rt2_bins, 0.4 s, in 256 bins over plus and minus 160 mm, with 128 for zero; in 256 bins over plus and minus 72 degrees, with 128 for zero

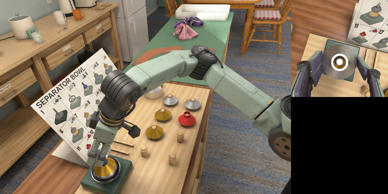R 747 237 156, 41 11 -91, 27 -96 0, 69. Base. Camera 418 532 648, 37 -70 -61, -91 -40 -9

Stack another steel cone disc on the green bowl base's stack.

0 128 128 87 128 128 128 125 128 128 128
